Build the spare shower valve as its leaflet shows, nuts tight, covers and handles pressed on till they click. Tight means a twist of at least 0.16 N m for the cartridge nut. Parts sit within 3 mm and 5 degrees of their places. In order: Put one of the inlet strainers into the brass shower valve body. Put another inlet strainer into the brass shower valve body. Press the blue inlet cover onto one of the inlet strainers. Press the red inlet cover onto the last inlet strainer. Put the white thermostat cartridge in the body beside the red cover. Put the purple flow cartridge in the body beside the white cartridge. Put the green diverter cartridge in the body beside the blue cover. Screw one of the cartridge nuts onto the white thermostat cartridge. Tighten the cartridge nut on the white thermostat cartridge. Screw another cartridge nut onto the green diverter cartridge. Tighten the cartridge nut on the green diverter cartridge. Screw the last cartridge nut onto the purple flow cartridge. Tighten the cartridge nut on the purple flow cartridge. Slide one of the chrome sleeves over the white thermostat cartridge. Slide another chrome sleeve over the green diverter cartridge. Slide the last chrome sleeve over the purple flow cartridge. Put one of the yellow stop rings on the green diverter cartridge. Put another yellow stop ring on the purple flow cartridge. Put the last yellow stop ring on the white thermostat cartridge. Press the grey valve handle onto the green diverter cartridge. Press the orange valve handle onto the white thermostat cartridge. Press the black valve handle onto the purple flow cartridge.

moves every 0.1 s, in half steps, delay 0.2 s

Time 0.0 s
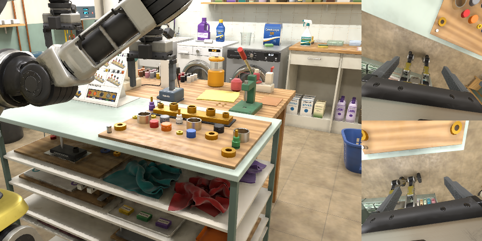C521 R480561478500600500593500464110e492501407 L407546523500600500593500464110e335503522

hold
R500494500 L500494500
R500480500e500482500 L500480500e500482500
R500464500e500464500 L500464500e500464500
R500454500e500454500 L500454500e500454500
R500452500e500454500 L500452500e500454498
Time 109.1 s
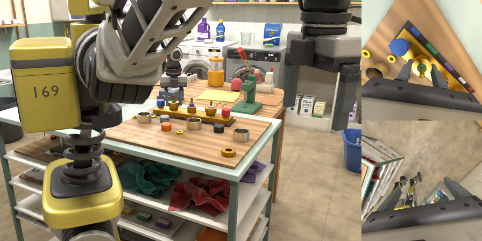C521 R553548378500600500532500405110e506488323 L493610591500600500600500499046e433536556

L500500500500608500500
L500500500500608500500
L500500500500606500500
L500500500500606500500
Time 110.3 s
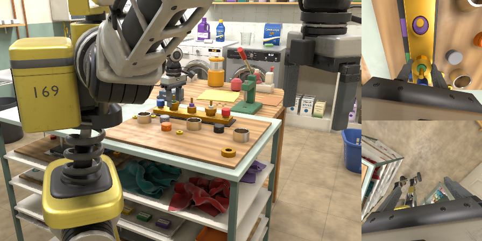C521 R553548378500600500532500405110e506488323 L493610591500600500427500431046e433536556

L500500498500608500500
L500500498500608500500
L500500498498608500500
L500500498498608500500
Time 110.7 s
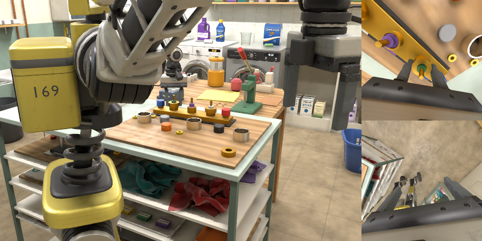C521 R553548378500600500532500405110e506488323 L493610591500600500400500503046e433535556

L500500498500604500500
L500500498500572500500
L500500498500530500500
hold
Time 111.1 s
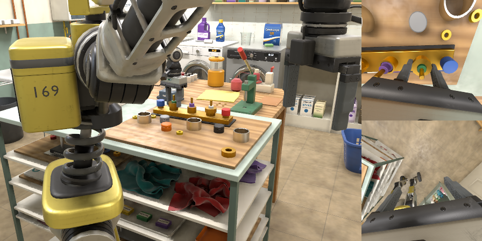C521 R553548378500600500532500405110e506488323 L493610591500600500430500571046e433536556

hold
L500500498500500500514
L500500498500500500513
hold
hold
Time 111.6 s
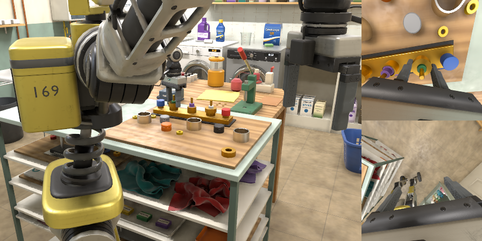C521 R553548378500600500532500405110e506488323 L493610591500600500435500576054e433536556

L500500502500482500500
L500500502500442500500
L500500500500410500500
L500500500500396500500e502494502
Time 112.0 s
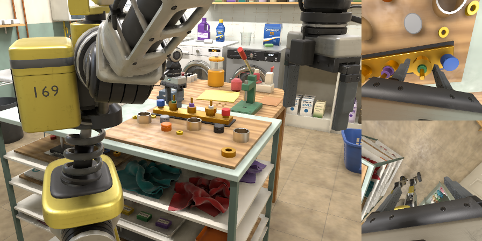C521 R553548378500600500532500405110e506488323 L493610591500600500431500572059e433536556

L500500500500394500500
L500498500500392500500
L498500500500394500500
L500500500500394500500
